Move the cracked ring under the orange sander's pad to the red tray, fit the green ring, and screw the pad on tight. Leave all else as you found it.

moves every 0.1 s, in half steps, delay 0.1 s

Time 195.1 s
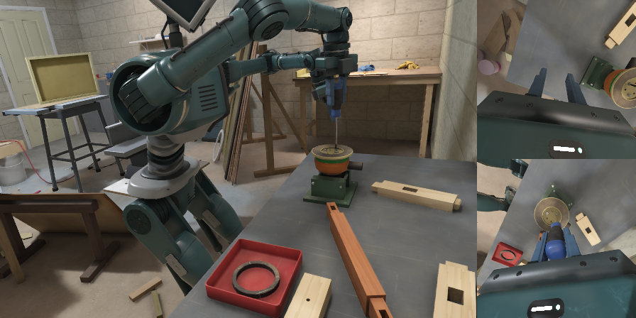C520 R570546476500600500585500553028e517488422 L582571524529595491469500405038e533522597

R501500499500396500500e506512492
R500500497500394500500
R499500499500394500500
R500500500500394500500
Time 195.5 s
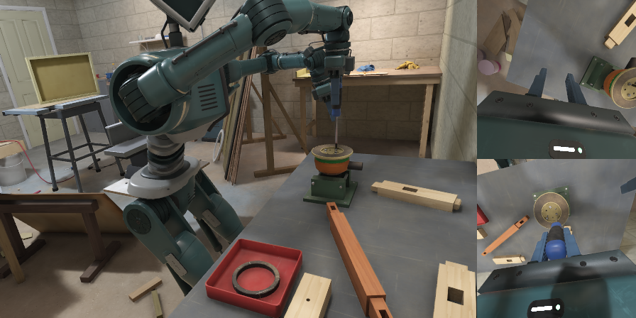C520 R570546475500600500526500597028e519491420 L582571524529595491469500405038e533522597

R501500499499396499500
R501500499501396499500
R500500500500394500500
R500500500500394500500
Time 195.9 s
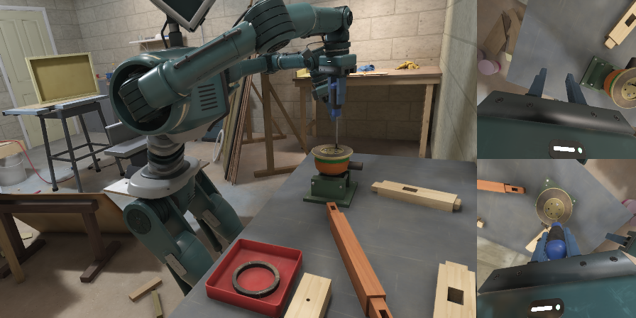C520 R570546475500600500461500592028e520494419 L582571524529595491469500405038e533522597

R501498501500394500500
R501498499500394500500
R501500499500394500500
R500502500500394500500
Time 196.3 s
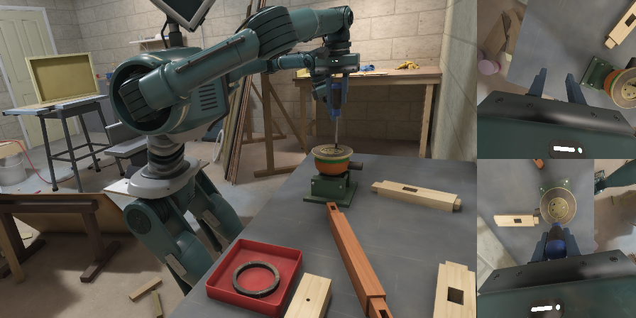C520 R570546475500600500405500531028e521498419 L582571524529595491469500405038e533522597

R501504501500400500500
R501508501500420500500e501506501
R500512500500454500500
R500508500500520500500
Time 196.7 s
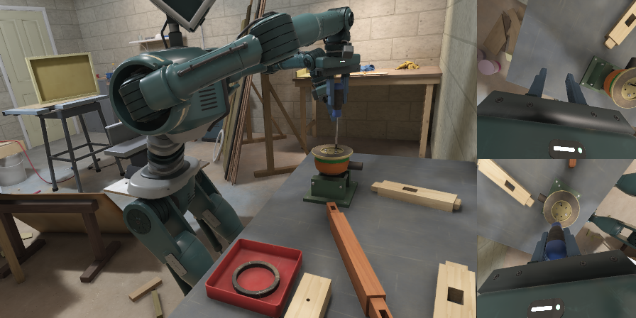C520 R570548475500600500405500469028e522500419 L582571524529595491469500405038e533522597

R500504500500580500500
R500502500500610500500
R499502501500618500500
R499502501500618500500
